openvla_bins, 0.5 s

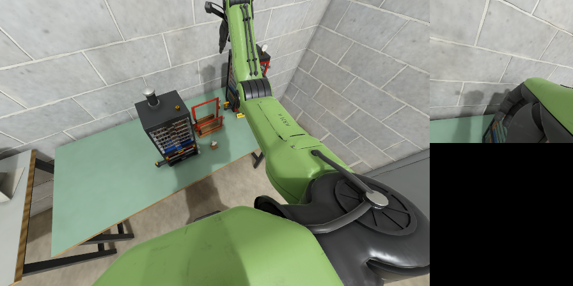R 31 -428 635, -18 42 89, 14 -88 45, 32, tips 15 23 124, 24 70 125, 7 70 125, -10 40 66. Base. Head -19 58. Camera 1583, 0 -53 -85

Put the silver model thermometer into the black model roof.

120 154 163 127 130 108 85 128 128 128 128 128 128 128 128 128 128 128 128 128 128 128 128 128
